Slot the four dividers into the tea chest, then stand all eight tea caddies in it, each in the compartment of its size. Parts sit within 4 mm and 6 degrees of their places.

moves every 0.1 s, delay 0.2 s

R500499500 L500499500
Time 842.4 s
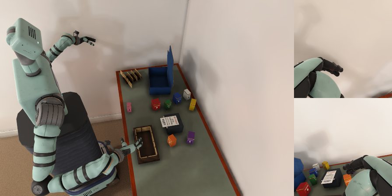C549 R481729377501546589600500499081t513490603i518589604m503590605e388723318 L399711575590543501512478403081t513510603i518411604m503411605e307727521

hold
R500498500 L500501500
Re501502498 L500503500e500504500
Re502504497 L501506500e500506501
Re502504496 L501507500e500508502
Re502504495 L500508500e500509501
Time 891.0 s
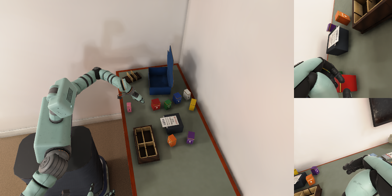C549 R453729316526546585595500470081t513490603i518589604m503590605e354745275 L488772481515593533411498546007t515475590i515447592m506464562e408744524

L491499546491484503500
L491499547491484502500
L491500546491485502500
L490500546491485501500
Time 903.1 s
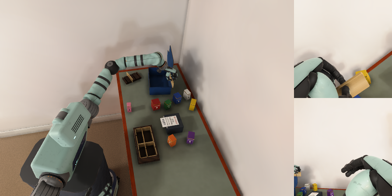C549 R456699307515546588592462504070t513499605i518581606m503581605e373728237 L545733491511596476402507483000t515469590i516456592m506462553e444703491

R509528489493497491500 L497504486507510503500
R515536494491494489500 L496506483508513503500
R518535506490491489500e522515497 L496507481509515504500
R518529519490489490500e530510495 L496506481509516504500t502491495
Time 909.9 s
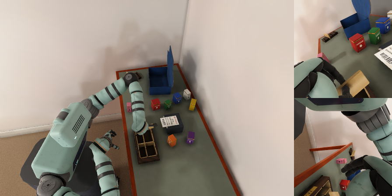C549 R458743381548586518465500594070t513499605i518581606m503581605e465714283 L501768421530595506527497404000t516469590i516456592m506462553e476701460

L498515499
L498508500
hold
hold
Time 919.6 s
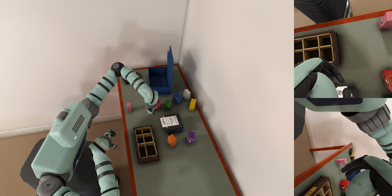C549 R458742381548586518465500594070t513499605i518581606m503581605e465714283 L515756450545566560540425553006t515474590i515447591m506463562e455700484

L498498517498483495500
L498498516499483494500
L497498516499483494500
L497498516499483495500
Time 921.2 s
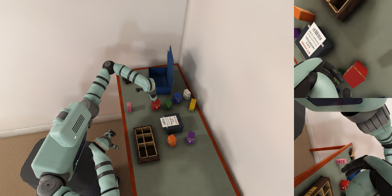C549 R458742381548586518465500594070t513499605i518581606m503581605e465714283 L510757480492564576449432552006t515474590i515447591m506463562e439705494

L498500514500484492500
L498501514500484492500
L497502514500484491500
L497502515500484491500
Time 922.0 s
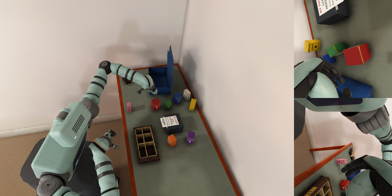C549 R458742381548586518465500594070t513499605i518581606m503581605e465714283 L508759493473570567415450518006t515474590i515447591m506463562e432708497

L495509518501485490500
L494509519501485490500
L493509521501485490500
L491509522501486490500e492505503
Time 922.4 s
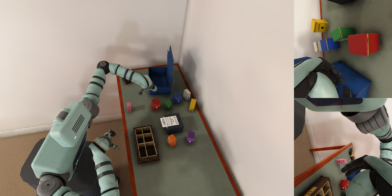C549 R458742381548586518465500594070t513499605i518581606m503581605e465714283 L506764501469574560407464496006t515474590i515447591m506463562e429709498

L490508523502486490500e491506503
L489506523502486489500
L488505522502487490500
L492502513502492494500
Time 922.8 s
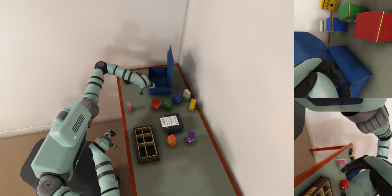C549 R458742381548586518465500594070t513499605i518581606m503581605e465714283 L503768511468578554406479474006t515474590i515447591m506463562e424711499

hold
hold
hold
hold
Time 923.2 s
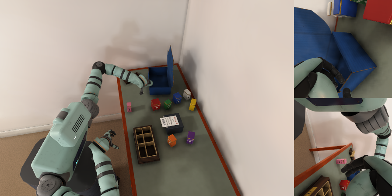C549 R458742381548586518465500594070t513499605i518581606m503581605e465714283 L500770518469580552408489462006t515474590i515447591m506463562e421711500

hold
L493500511501494496500
L488501521503489492500
L488500518503490492500
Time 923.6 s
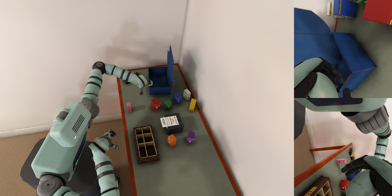C549 R458742381548586518465500594070t513499605i518581606m503581605e465714283 L500770518469580552409490461006t515474590i515447591m506463562e421711500

L491499511502494495500
L495499505501497498500
hold
hold
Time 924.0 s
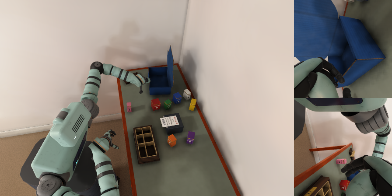C549 R457742382548586518465500594070t513499605i518581606m503581605e465714283 L495771526470581550414500449006t515474590i515447591m506463562e418712500

hold
B494505500
B483513500
L496498502500500499500 B471521500
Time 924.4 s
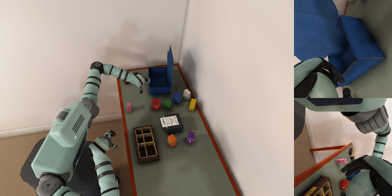C549 R458742381548586518465500594070t513499605i518581606m503581605e465714283 L495772526469581551414500449006t515474590i515447591m506463562e418712500

B462528500
L496499503 B456533500
B455534501
B457532501
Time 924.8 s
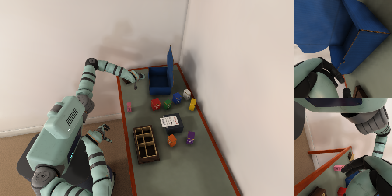C549 R445742394548586518465500594070t513499605i518581606m503581605e455713294 L483771538470581551414501449006t515474590i515447591m506463562e406712510

B462528500
B469523500
B480515500
B492506500
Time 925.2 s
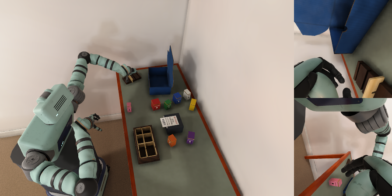C549 R429742411548586518465500594070t513499605i518581606m503581605e438714310 L467772555470581551414500449006t515474590i515447591m506463562e391712527

hold
hold
hold
hold
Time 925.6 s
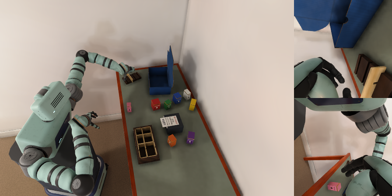C549 R427742413548586518465500594070t513499605i518581606m503581605e434715315 L464772557470581551414500449006t515474590i515447591m506463562e387712532

hold
hold
hold
hold
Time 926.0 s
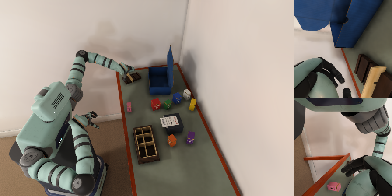C549 R426742414548586518465500594070t513499605i518581606m503581605e434714315 L464772558470581550414500449006t515474590i515447591m506463562e386712532

hold
L499502502
L499507504
L500513507
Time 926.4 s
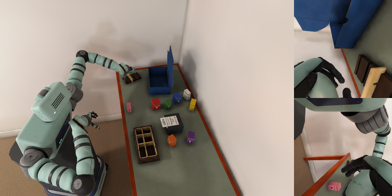C549 R426742413548586518465500594070t513499605i518581606m503581605e434714315 L464772558470581551414500449006t515474590i515447591m506463562e386712532

L501518509500499500500
L499519510
L495518511
L493515510
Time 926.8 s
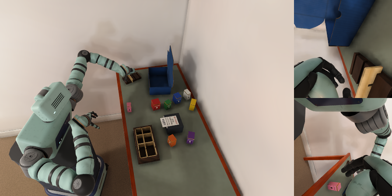C549 R426742413548586518465500594070t513499605i518581606m503581605e434714315 L465779561469581550415500448006t515474590i515447591m506463562e389711532

L493512508
L494510507
L495509506
L496506504
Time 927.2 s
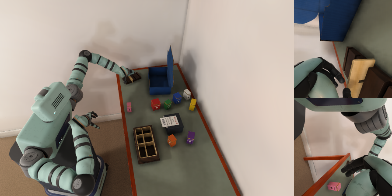C549 R426742413548586518465500594070t513499605i518581606m503581605e434714315 L462787566469581550415500448006t515474590i515447591m506463562e391711531

L497503502
L498501501
hold
hold
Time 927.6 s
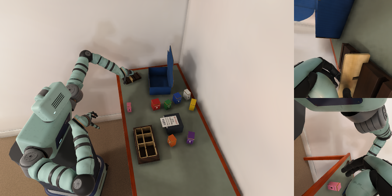C549 R426742413548586518465500594070t513499605i518581606m503581605e434714315 L461790568469581550415500448006t515474590i515447591m506463562e392711531

Lt499498500i500503500
Lt500496500i501505500
Lt500496500
Lt500497500i501505500
Lt500498500i500505500
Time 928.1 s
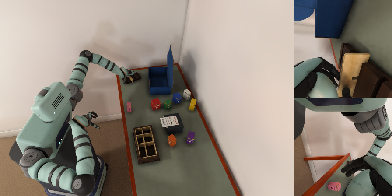C549 R426742413548586518465500594070t513499605i518581606m503581605e434714315 L461790568469581550415500448002t515472590i515451592m506463562e393711531

Lt500497500i500505500
Lt500501500i500500499
Lt500495497i501505496m500500499
Lt502488493i503511492m500500497
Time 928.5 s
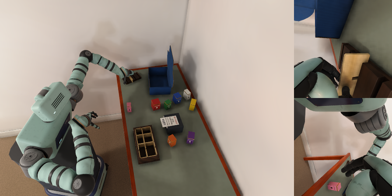C549 R426742413548586518465500594070t513499605i518581606m503581605e434714315 L461790568469581550415500448000t515470591i516455592m506463562e393711531

Lt502484490i503514490
Lm500500497
Lt502484490i503515490m500500497
hold
Lm500500497
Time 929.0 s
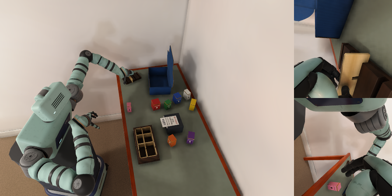C549 R426742413548586518465500594070t513499605i518581606m503581605e434714315 L461790568469581550415500448000t515469590i516455591m506463559e393711531

hold
hold
L498489499i503515489m500500498
L499479498
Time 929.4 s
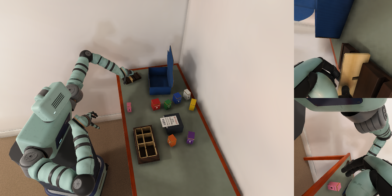C549 R426742413548586518465500594070t513499605i518581606m503581605e434714315 L461790568469581550415500448000t515469590i516456591m506463555e393711531

L499469494500504500500
L501462488500509500500
L505467472500513500500
L508479457500515500500
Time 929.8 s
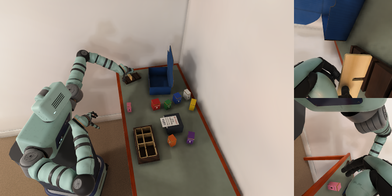C549 R426742413548586518465500594070t513499605i518581606m503581605e434714315 L462780566472581551412500452000t514469590i516455592m506463553e387711532

L510486450500515500500
L511490448500515500500
L511493448500515500500
L511494447500515500500
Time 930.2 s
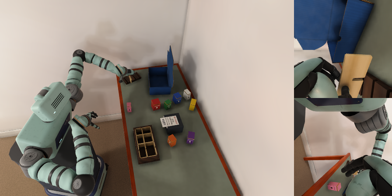C549 R426742413548586518465500594070t513499605i518581606m503581605e434714315 L466771548484581557404500473000t514469590i516455592m506463553e381711532

L511494447499516500500
L510494447499516500500
L510495447500515500500
L511495448500515500500
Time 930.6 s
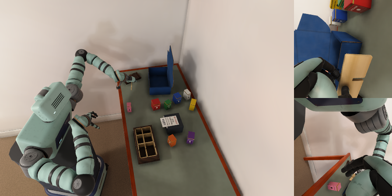C549 R426742413548586518465500594070t513499605i518581606m503581605e434714315 L472769525498581559400500496000t514469590i516455592m506463553e386709531

L511495448499516500500
L511495448499516500500
L510495448500515500500
L510496448500515500500
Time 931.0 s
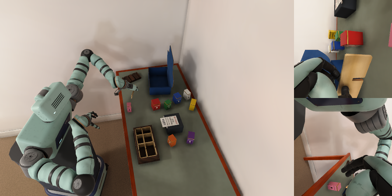C549 R426742413548586518465500594070t513499605i518581606m503581605e434714315 L478768502512581558402500520000t514469590i516455592m506463553e396708530

L511496448499516499500e534496486
L511495449499516499500
L511495450500516500500
L510496449500515500500
